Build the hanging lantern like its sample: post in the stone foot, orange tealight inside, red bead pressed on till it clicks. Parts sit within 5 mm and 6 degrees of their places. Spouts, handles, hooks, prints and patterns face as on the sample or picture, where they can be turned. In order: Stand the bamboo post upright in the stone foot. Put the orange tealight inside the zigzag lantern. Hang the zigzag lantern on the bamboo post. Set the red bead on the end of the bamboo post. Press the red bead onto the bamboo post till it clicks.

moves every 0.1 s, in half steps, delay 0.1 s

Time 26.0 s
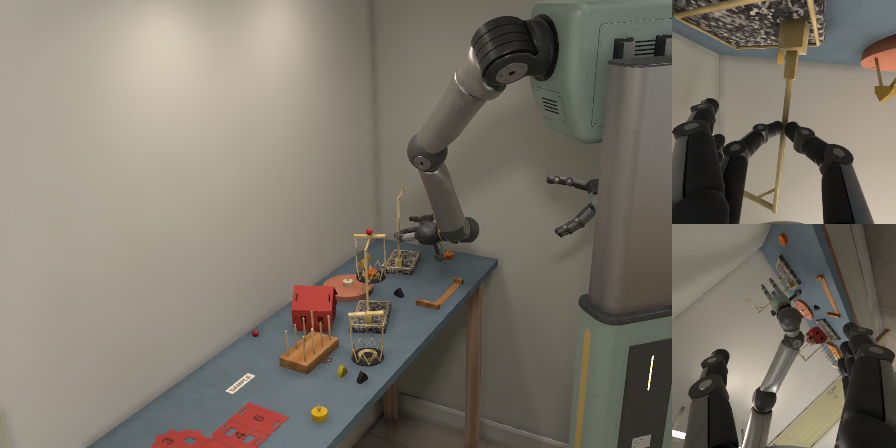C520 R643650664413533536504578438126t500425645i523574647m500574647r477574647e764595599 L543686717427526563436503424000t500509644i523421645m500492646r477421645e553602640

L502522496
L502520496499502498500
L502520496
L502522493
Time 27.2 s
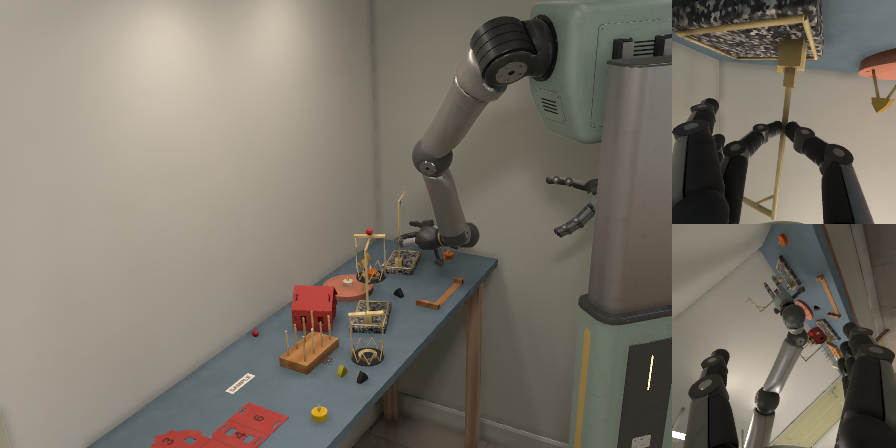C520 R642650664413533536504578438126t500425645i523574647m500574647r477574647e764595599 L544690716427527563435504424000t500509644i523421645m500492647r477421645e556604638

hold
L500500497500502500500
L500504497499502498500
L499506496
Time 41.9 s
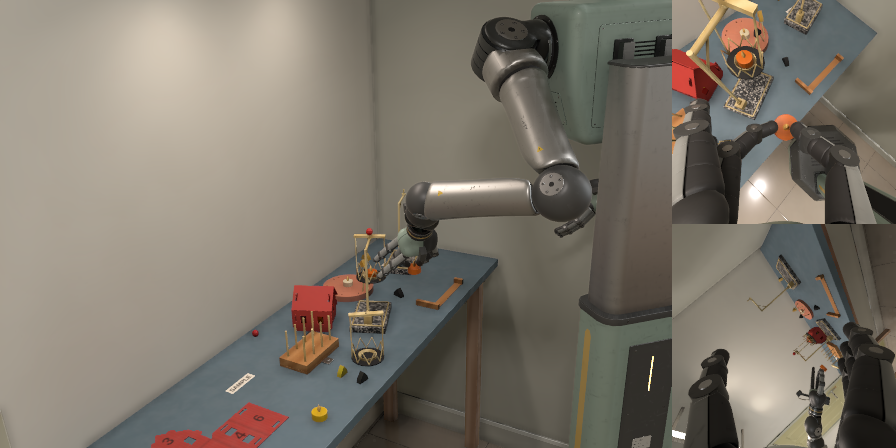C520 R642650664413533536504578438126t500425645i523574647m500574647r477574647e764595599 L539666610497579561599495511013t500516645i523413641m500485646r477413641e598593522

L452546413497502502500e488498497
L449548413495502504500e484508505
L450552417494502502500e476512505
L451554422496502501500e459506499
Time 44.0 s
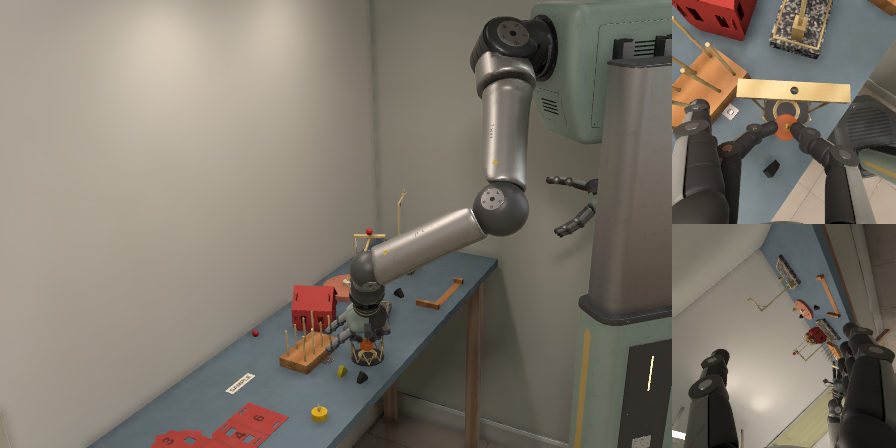C520 R642650664413533536504578438126t500425645i523574647m500574647r477574647e764595599 L509699588498584554600501502013t500516645i523413641m500485646r477413641e571602530

L503512518499496498500
L502518519
L502522516
L502520513
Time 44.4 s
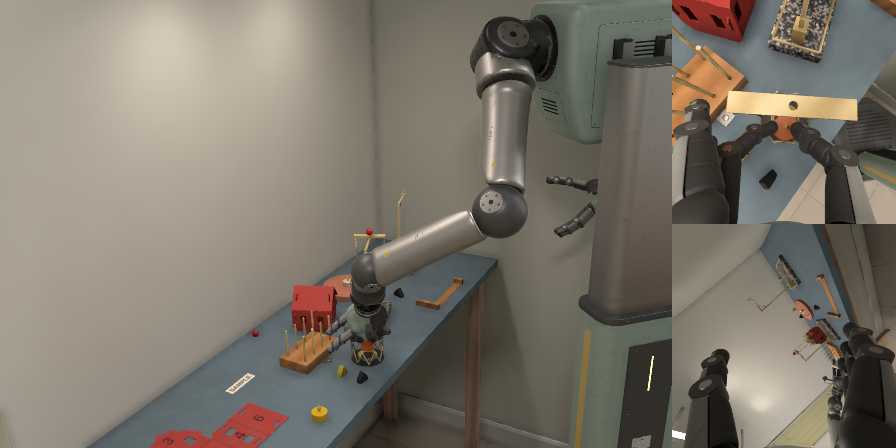C520 R642650664413533536504578438126t500425645i523574647m500574647r477574647e764595599 L510702592498584554600500503013t500516645i523413641m500485646r477413641e571604533

L500518510
L499518506
L501516504
L501512504
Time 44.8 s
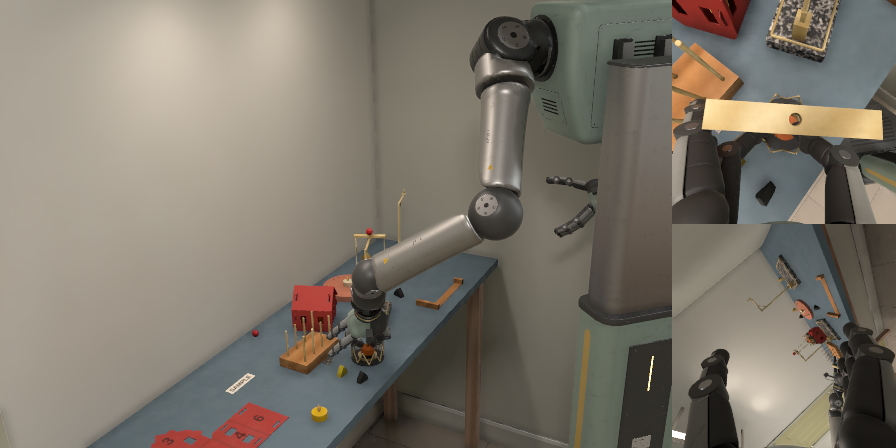C520 R642650664413533536504578438126t500425645i523574647m500574647r477574647e764595599 L510706593498584554600500503013t500516645i523413641m500485646r477413641e570606535

L500508503
hold
hold
hold
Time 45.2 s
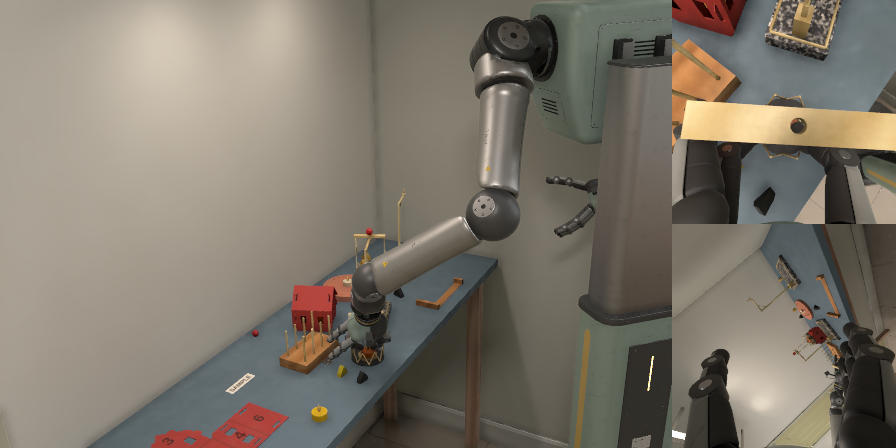C520 R642650664413533536504578438126t500425645i523574647m500574647r477574647e764595599 L510708594498584554600500503013t500516645i523413641m500485646r477413641e570606536

Lt500493497i500498499m500511495r500499499
Lt500497499i500493495m500506498r500493495
Lt500501500i500490492m500499500r500488491
Lt500502500i500492494m500497500r500490493
Lt500503500i500492494r500491493
Lt500502500r500494495
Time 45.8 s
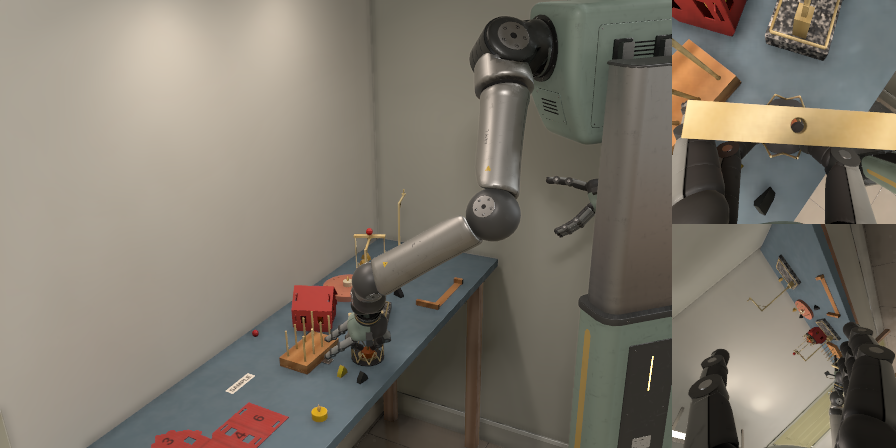C520 R642650664413533536504578438126t500425645i523574647m500574647r477574647e764595599 L510708594498584554600500503017t500518645i523404635m500484646r477401633e570606536

L502496499i500496496
L500486497i500496496
L501478492
L502476486i500495495
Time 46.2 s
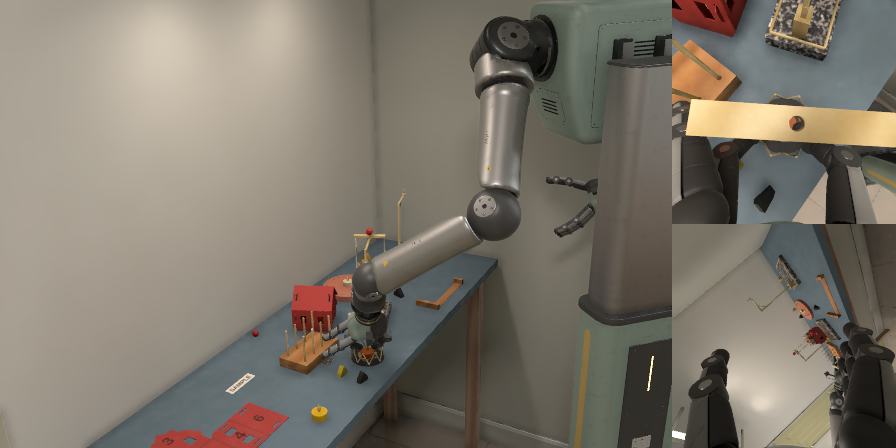C520 R642650664413533536504578438126t500425645i523574647m500574647r477574647e764595599 L510706593498584554600500503019t500519645i523403634m500483646r477398630e570605534

L502478483
L500478480
L500478477
L502480476
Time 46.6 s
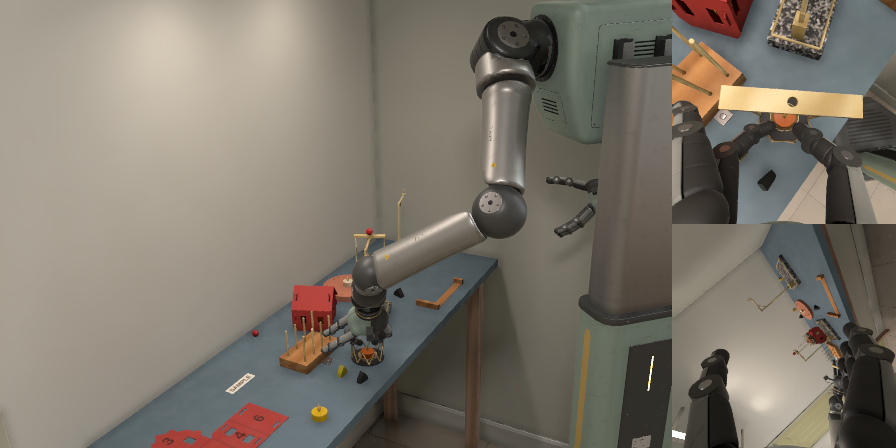C520 R642650664413533536504578438126t500425645i523574647m500574647r477574647e764595599 L510701589498584554600500503019t500519645i523402633m500483646r477398630e572603531

L502482476
L502480479
L502482479
L501484482
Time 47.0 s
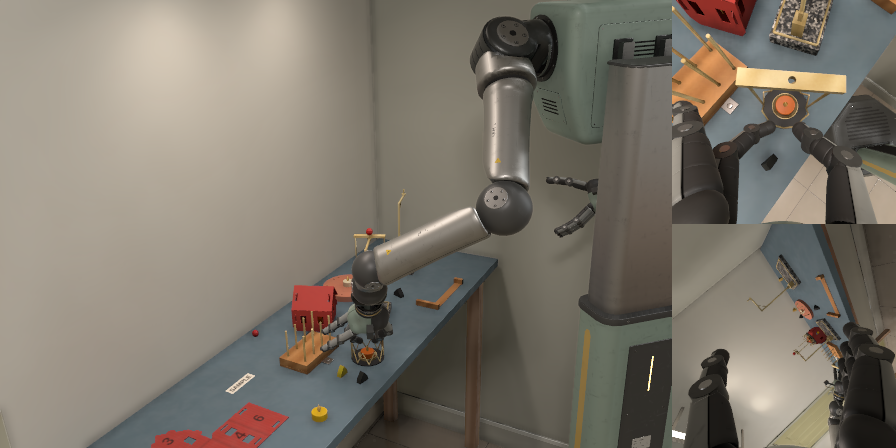C520 R642650664413533536504578438126t500425645i523574647m500574647r477574647e764595599 L510697584498584554600500503019t500519645i523402633m500483646r477398630e573600527

L500488487
hold
hold
hold
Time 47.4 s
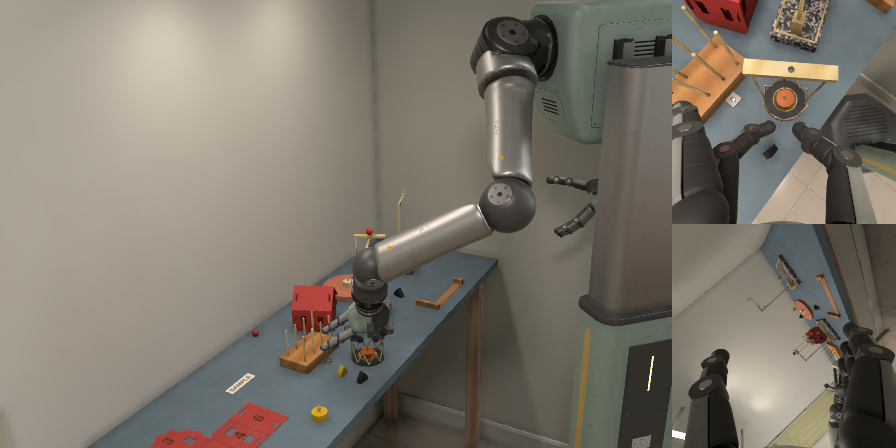C520 R642650664413533536504578438126t500425645i523574647m500574647r477574647e764595599 L510695582498584554600500503019t500519645i523402633m500483646r477398630e574599526

hold
hold
L500500503
hold
L501500502
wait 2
Le492490493
L498500501e477470477
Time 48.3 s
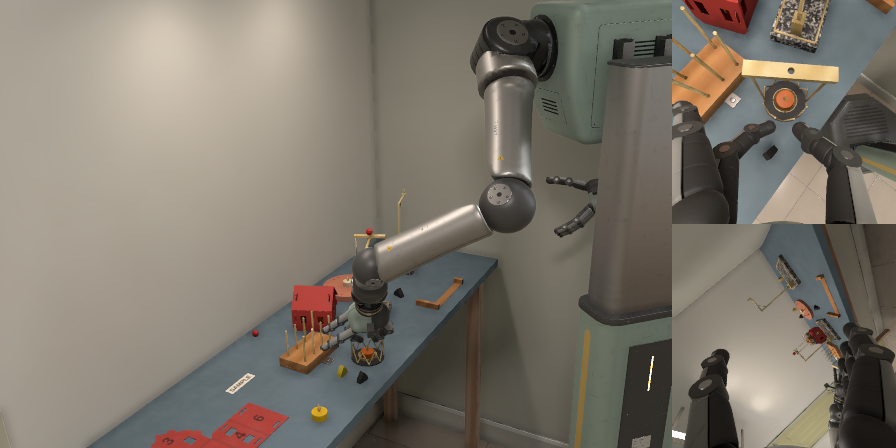C520 R642650664413533536504578438126t500425645i523574647m500574647r477574647e764595599 L510695582498584554600500503019t500519645i523402633m500483646r477398630e573598526

Le465454467
Le457448467
L500498500e457446473
Le453446478
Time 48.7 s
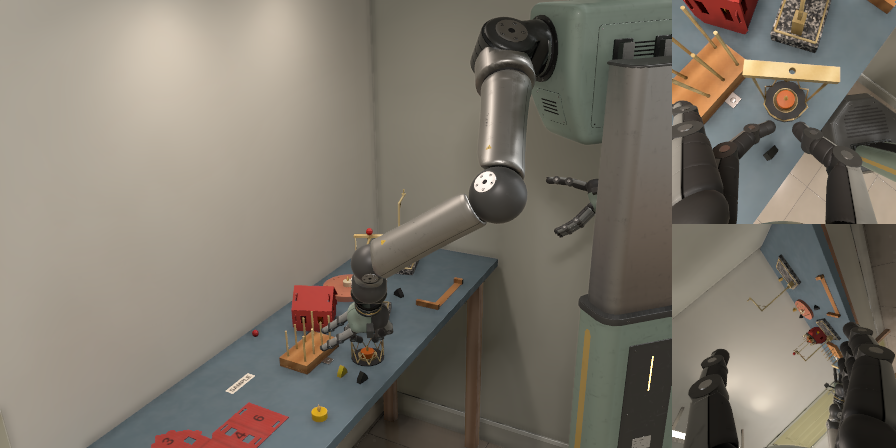C520 R642650664413533536504578438126t500425645i523574647m500574647r477574647e764595599 L510696582498584554600500503019t500519645i523402633m500483646r477398630e564588519

Le450448483
Le463462491
hold
hold
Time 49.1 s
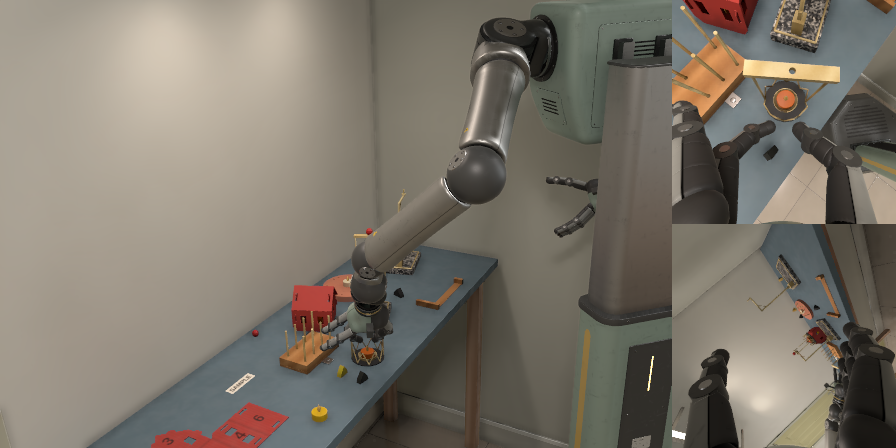C520 R642650664413533536504578438126t500425645i523574647m500574647r477574647e764595599 L510696582498584554600500503019t500519645i523402633m500483646r477398630e557580517

hold
L499498498500494500500t500503500m500497500
L498498497500486500500t500504500m500496500
L495498496502476499500
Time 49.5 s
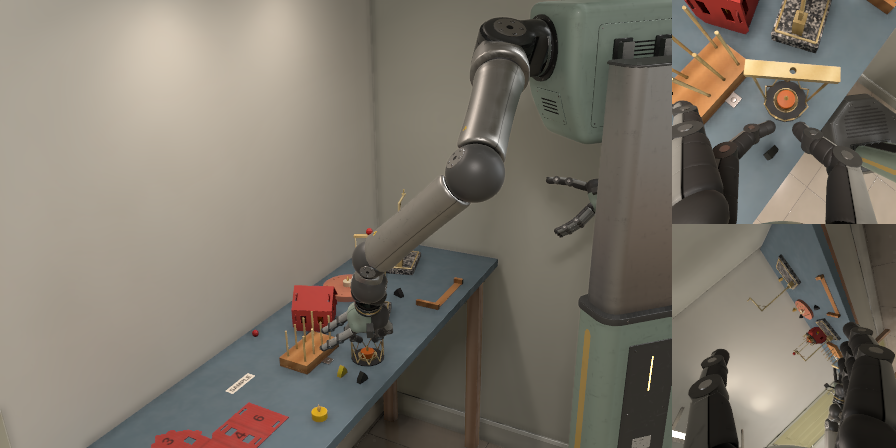C520 R642650664413533536504578438126t500425645i523574647m500574647r477574647e764595599 L510695582497584554600500507021t500520645i523402633m500481646r477398630e559581517

L492498496500470497500
L492498496502466496500
L492496493502462496500
L490494493502462496500e560526503
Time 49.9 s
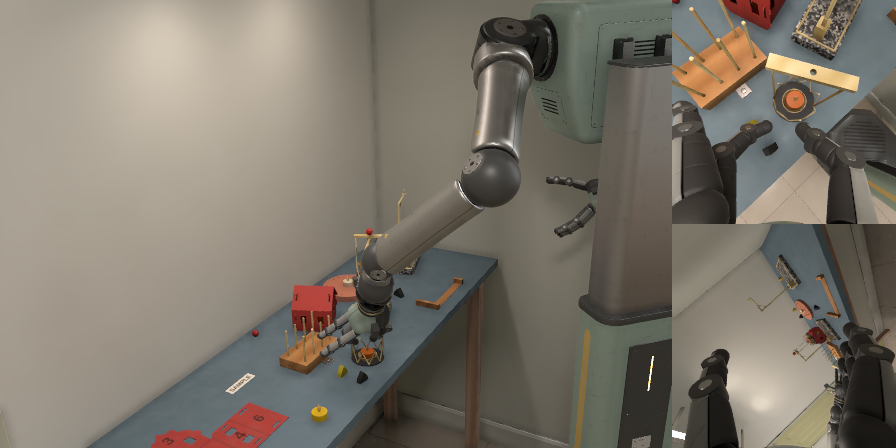C520 R642650664413533536504578438126t500425645i523574647m500574647r477574647e764595599 L508695581487584553596497529026t500523645i523402633m500479646r477398630e567584516

L492492496502464496500e570540512
L492492496502462496500e570540517
L493488498501462494500e558526514
L496482498499462496500e547514509
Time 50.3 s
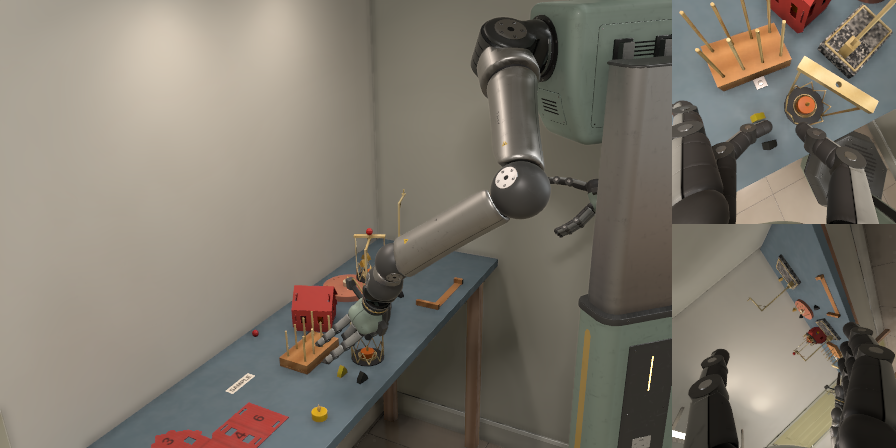C520 R642650664413533536504578438126t500425645i523574647m500574647r477574647e764595599 L506693579474584547581493558026t500523645i523402633m500479646r477398630e581591519

L497478502499464496500
L502472506499464496500
L507462512499464496500e556516515
L516456518496462495500e568524527
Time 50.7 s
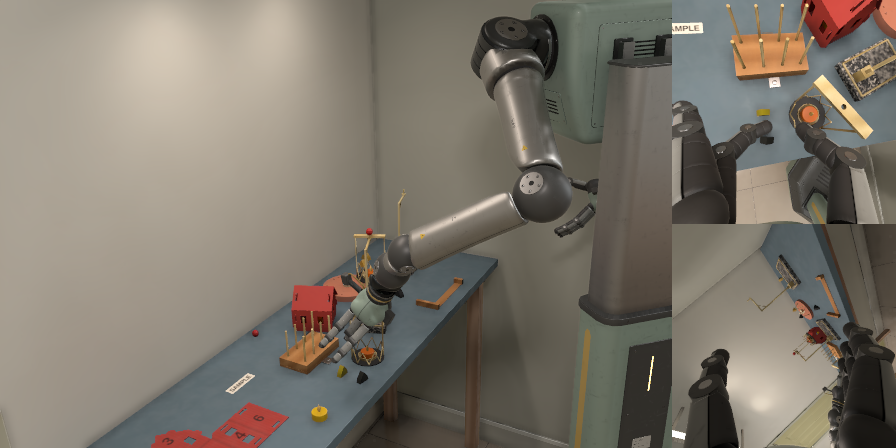C520 R642650664413533536504578438126t500425645i523574647m500574647r477574647e764595599 L506687580465586538562490578026t500523645i523402633m500479646r477398630e591593521

L523450523495462496500e563520527
L527450529492464496500
L529452535492464496500
L527458539492464499500
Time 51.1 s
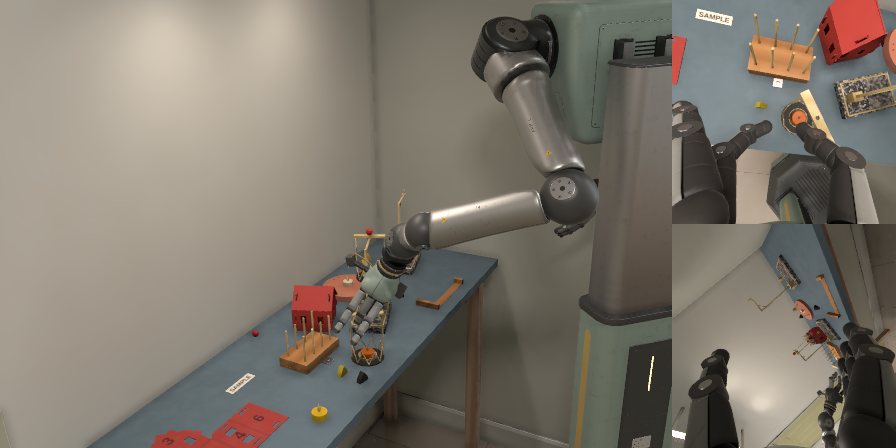C520 R643650664413533536504578438126t500425645i523574647m500574647r477574647e764595599 L510678585460588525541493591026t500523645i523402633m500479646r477398630e604597527

L526468541493464500500
L522484539493466500500e527520532
L517500535493466500500e508516521
L508520527496468501500
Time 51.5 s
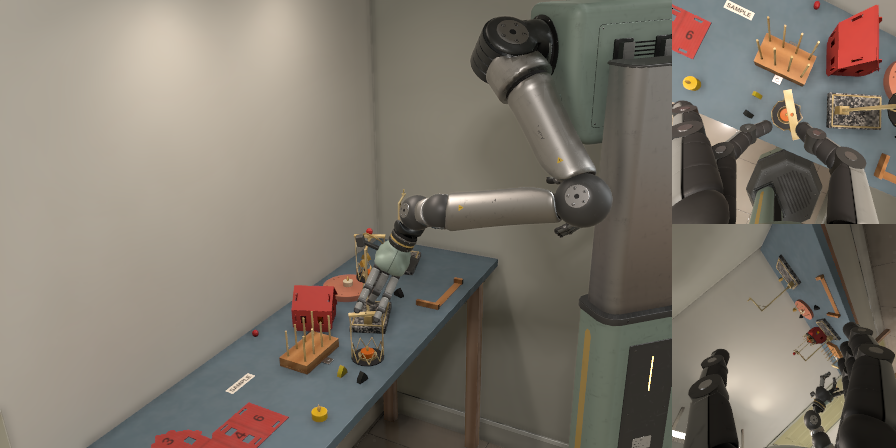C520 R643650664413533536504578438126t500425645i523574647m500574647r477574647e764595599 L516672593455589507512498599026t500523645i523402633m500479646r477398630e610602534

L500538517498468501500
L495540506498478501500
L493534500
L493520498
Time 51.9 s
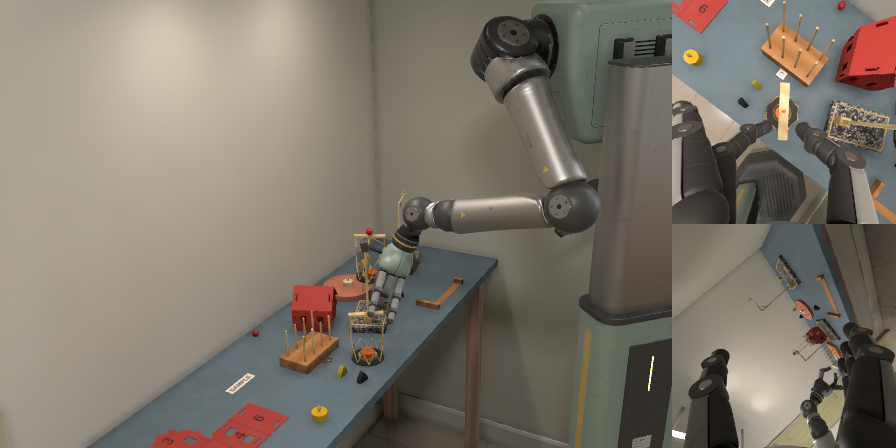C520 R642650664413533536504578438126t500425645i523574647m500574647r477574647e764595599 L516680596455589499497499600026t500523645i523402633m500479646r477398630e605606537

L497508500
hold
hold
hold
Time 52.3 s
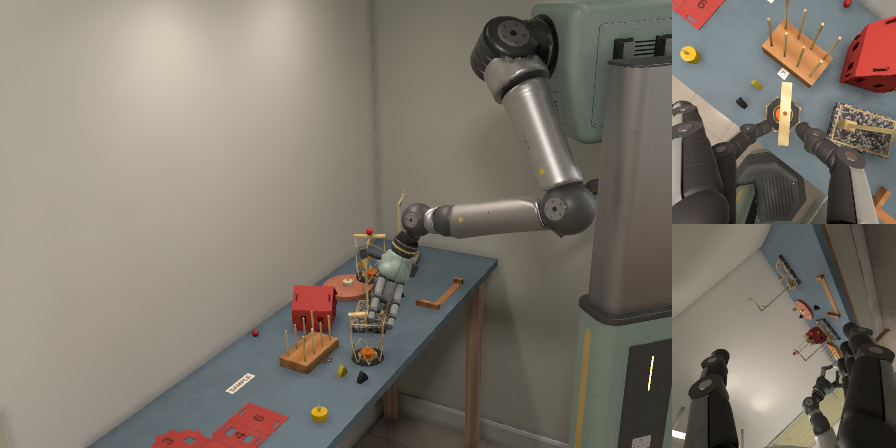C520 R642650664413533536504578438126t500425645i523574647m500574647r477574647e764595599 L515681596454589499497499600026t500523645i523402633m500479646r477398630e605606537

hold
hold
L499500498
hold
L499500498
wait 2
L498504501500498500500
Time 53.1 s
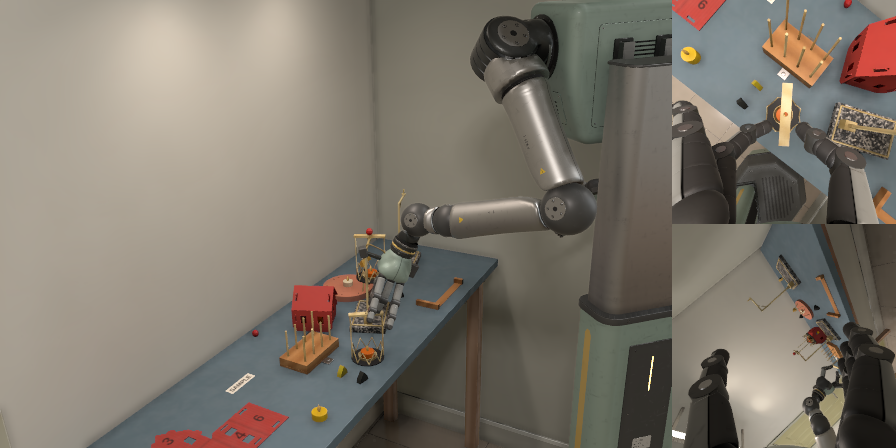C520 R642650664413533536504578438126t500425645i523574647m500574647r477574647e764595599 L515681596454589499497499600026t500523645i523402633m500479646r477398630e605606537

L496508501
L494514502
L496516501
L496516501
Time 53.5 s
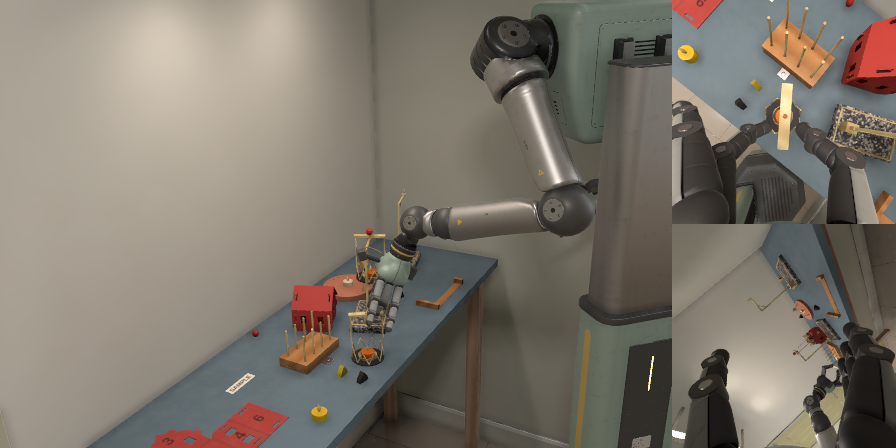C520 R642650664413533536504578438126t500425645i523574647m500574647r477574647e764595599 L514684596454589499496499600026t500523645i523402633m500479646r477398630e604607538

L497512500
hold
L500502500
Lt500498500m500501500
Lt500495500m500505500
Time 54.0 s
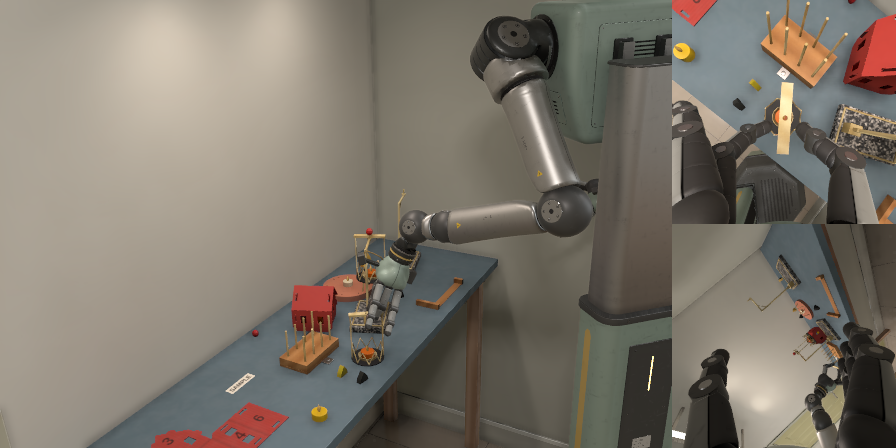C520 R642650664413533536504578438126t500425645i523574647m500574647r477574647e764595599 L514685596454589499496499600025t500522645i523402633m500479646r477398630e604608539

Lt500495500
Lt500495500m500505500
Lt500495500m500505500
Lt500495500m500505500
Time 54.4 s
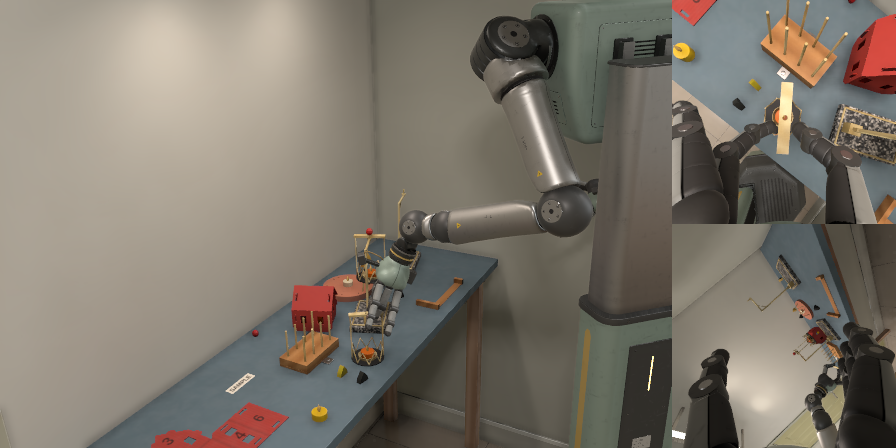C520 R642650664413533536504578438126t500425645i523574647m500574647r477574647e764595599 L514685596454589499496499600015t500517645i523402633m500484646r477398630e604608539

Lt500495500m500505500
Lt500499500m500501500
Lt500489495i500497497m500516492r500501501
Lt500479489i500499500m500532482r500504503
Lt500472483i500503502m500541472r500507506
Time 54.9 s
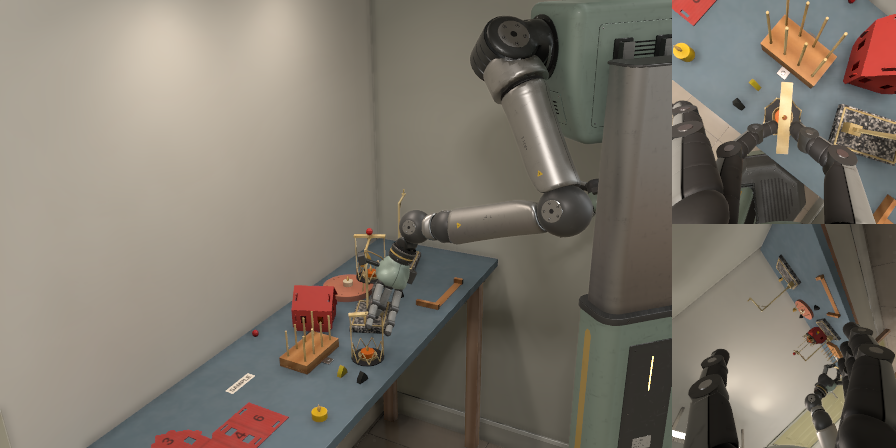C520 R642650664413533536504578438126t500425645i523574647m500574647r477574647e764595599 L514685596454589499496499600009t500514645i523403634m500488646r477398630e604608539

Lt500473484i500505504m500539473r500506505
Li500506505m500539473r500506505
L500494500t500474485i500507505m500540473r500506505
L500488500i500505503r500506504e494496492
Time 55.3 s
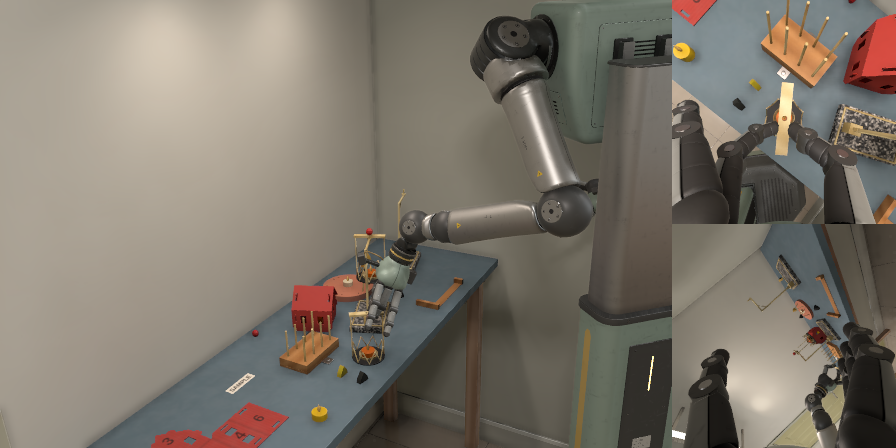C520 R642650664413533536504578438126t500425645i523574647m500574647r477574647e764595599 L514685596454589499496499600007t500513644i523409638m500488646r477407637e604607539

L499486498e494496492
L497486500i500504502r500504502e498498494
L500492500i500505503r500505503e500498500
L500496500i500506503r500505503
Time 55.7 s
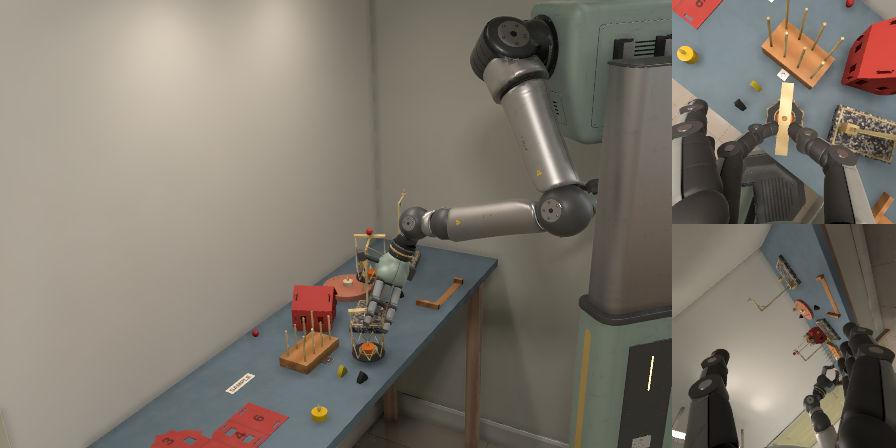C520 R642650664413533536504578438126t500425645i523574647m500574647r477574647e764595599 L514682596454589499496499600007t500513644i523414641m500488646r477413641e603607537

Lr500505503
hold
L501500502i500504502
L504496509499500498500
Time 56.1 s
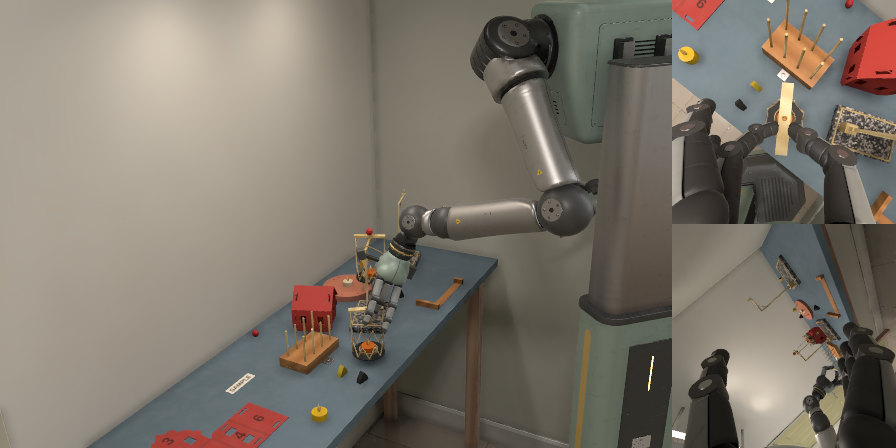C520 R642650664413533536504578438126t500425645i523574647m500574647r477574647e764595599 L514682596454589499496499600007t500513644i523419644m500488646r477417643e603607538

L510488520498502497500
L520478540497504492500
L532472559497506490500
L544468575498508487500e396504486
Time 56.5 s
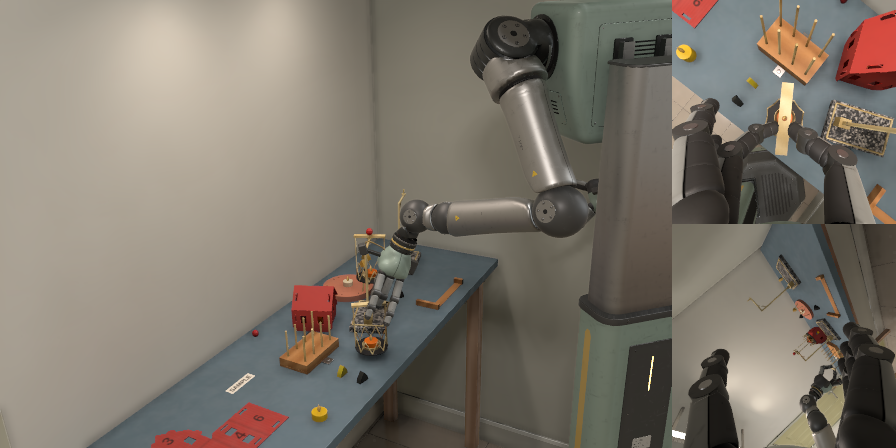C520 R642650664413533536504578438126t500425645i523574647m500574647r477574647e764595599 L518679602458591498498501600007t500513644i523421645m500488646r477417643e596608537

L552468581498510487500e356496486
L558470584499512488500
L561474584500512487500
L563478583502512489500
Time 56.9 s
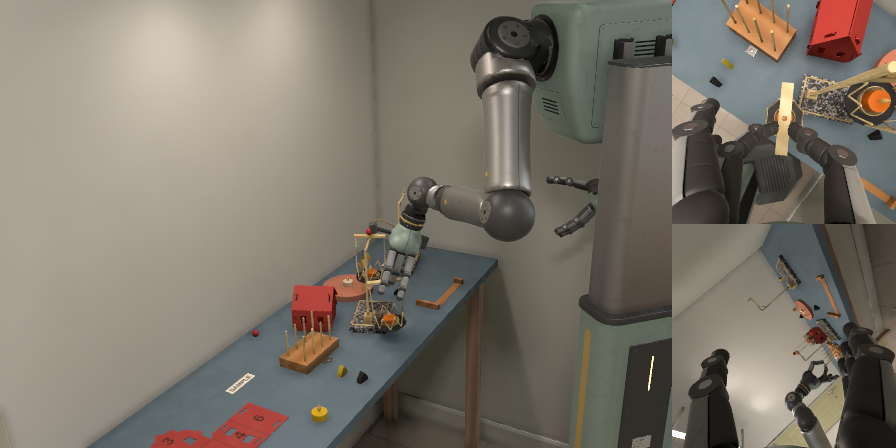C520 R642650664413533536504578438126t500425645i523574647m500574647r477574647e764595599 L530673620466594501506502600007t500513644i523421645m500488646r477417643e564606537

L567480585504514492500
L567482585504516495500
L564484585504516495500
L561486587506516495500
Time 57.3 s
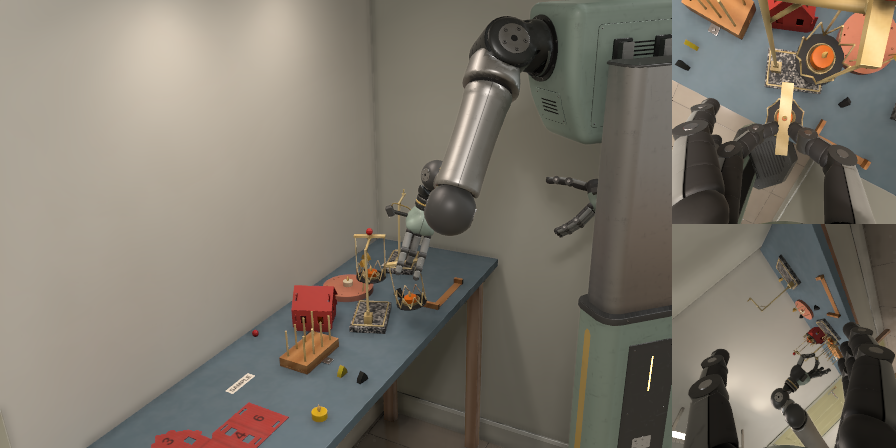C520 R642650664413533536504578438126t500425645i523574647m500574647r477574647e764595599 L544669638471595506517499599007t500513644i523421645m500488646r477417643e546607551

L560488590508516497500
L558488589508516497500
L556488591507516500500
L553490593507514500500
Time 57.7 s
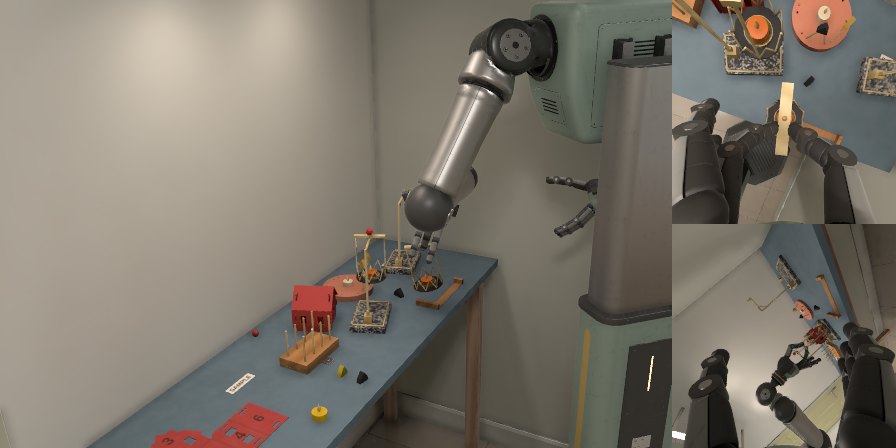C520 R642650664413533536504578438126t500425645i523574647m500574647r477574647e764595599 L556666657474596513528495596007t500513644i523421645m500488646r477417643e543613569

L547488595507514500500
L542488596508514501500
L539486598507512502500
L532486599507510502500
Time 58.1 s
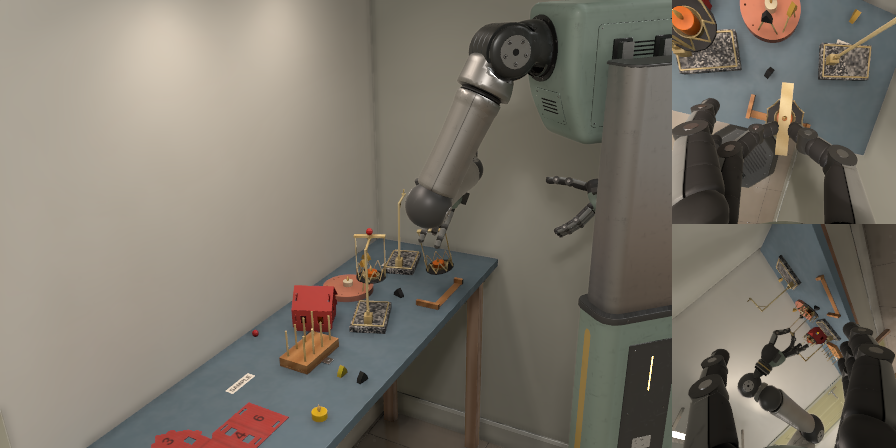C520 R642650664413533536504578438126t500425645i523574647m500574647r477574647e764595599 L567664681473594521539490592007t500513644i523421645m500488646r477417643e547617588

L525484599507510502500
L517482602506510505500
L512482602505508506500
L503480600505504506500
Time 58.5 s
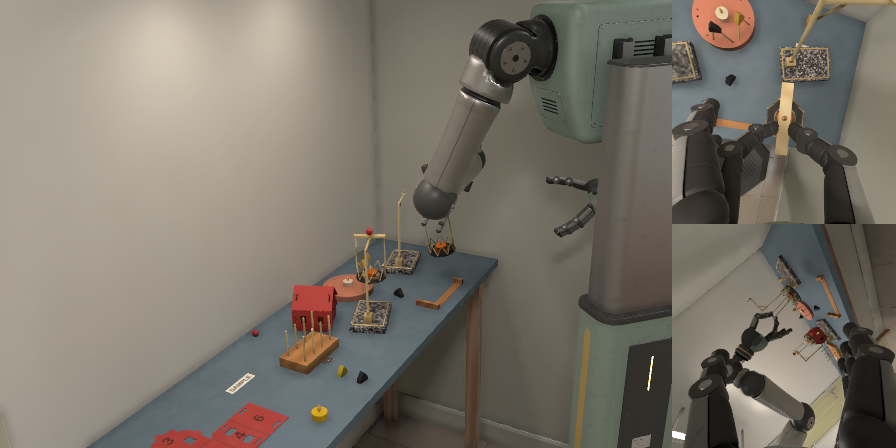C520 R642650664413533536504578438126t500425645i523574647m500574647r477574647e764595599 L571661701472592526545489589007t500513644i523421645m500488646r477417643e554618607

L494478602504502505500
L485476599502500506500
L478474600502496509500
L470472596500492510500
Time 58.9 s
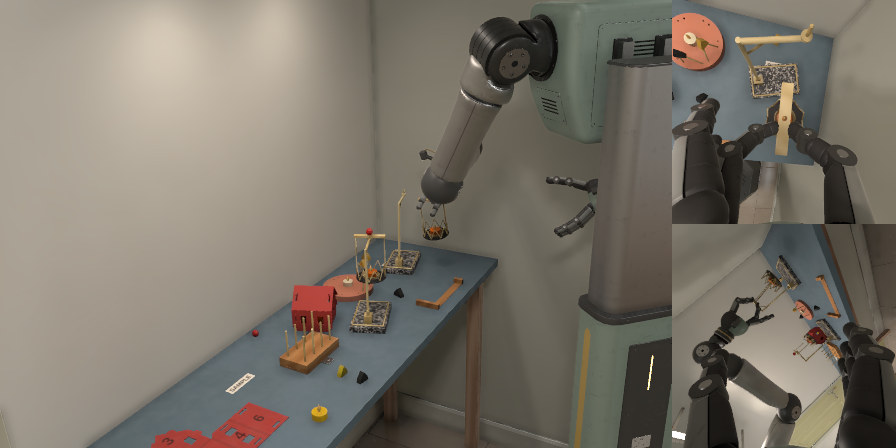C520 R642650664413533536504578438126t500425645i523574647m500574647r477574647e764595599 L568656727466590527546490589007t500513644i523421645m500488646r477417643e561613626

L460470590497490510500
L452470579494484509500
L449474559493480510500
L458482524493478510500
